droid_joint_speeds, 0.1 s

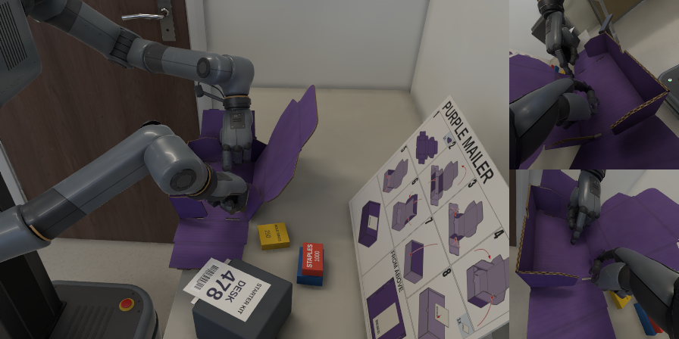R joints 10 14 -25 109 30 -74 -17, 522 -57 813, 1 3 -100, 63 77 3, 0, tips 35 77 95, 30 110 120, 6 41 65, -13 38 59. L joints 22 40 -31 103 69 -73 -44, 514 139 795, -1 5 -100, -16 99 5, 0, tips 35 -77 95, 30 -110 121, 6 -40 64, -13 -37 59. Torso joints 649. Base. Camera 647 -687 1394, -8 80 -59, 100 8 -2

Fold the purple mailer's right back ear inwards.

[-0.30, 0.17, 0.31, 0.53, 0.20, -0.31, -0.16, 1.00, 0.000, 0.000, 0.000, 0.000, 0.000, 0.000, 0.000, 0.000, 0.000, 0.000, 0.000, 0.000, 0.00, 0.00, -0.01, 0.02, -0.02, 0.00, 0.02, 1.00, 0.000, 0.000, 0.000, 0.000, 0.000, 0.000, 0.000, 0.000, 0.000, 0.000, 0.000, 0.000, 0.003, 0.000, 0.000, 0.00]
